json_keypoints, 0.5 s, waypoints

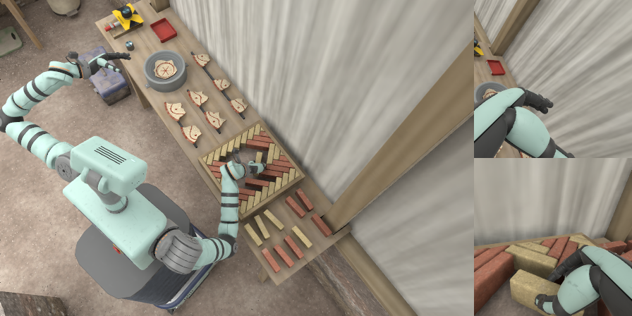R 550 -153 868, 53 30 -80, 48 -88 -1, 12, tips 13 22 104, 12 55 105, 6 38 52. L 377 333 1322, 56 -82 -10, -74 -55 38, 81, tips 13 10 103, 18 -89 104, 3 -89 105. Base. Camera 20 -487 2343, 30 26 -92, 65 -76 0
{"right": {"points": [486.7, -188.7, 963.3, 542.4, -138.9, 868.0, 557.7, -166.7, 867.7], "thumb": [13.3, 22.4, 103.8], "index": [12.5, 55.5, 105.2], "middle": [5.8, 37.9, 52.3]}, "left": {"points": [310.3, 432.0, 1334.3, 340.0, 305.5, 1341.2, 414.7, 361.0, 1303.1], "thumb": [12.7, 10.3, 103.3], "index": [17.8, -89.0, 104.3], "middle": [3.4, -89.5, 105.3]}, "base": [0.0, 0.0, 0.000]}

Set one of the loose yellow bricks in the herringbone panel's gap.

{"right": {"points": [486.6, -188.7, 963.8, 540.8, -136.3, 868.5, 559.0, -169.4, 868.2], "thumb": [12.9, 16.7, 104.1], "index": [12.6, 60.7, 105.3], "middle": [5.8, 37.4, 52.9]}, "left": {"points": [310.1, 432.1, 1334.4, 339.8, 305.6, 1341.2, 414.6, 361.1, 1303.2]}, "base": [0.0, -0.1, 0.000]}
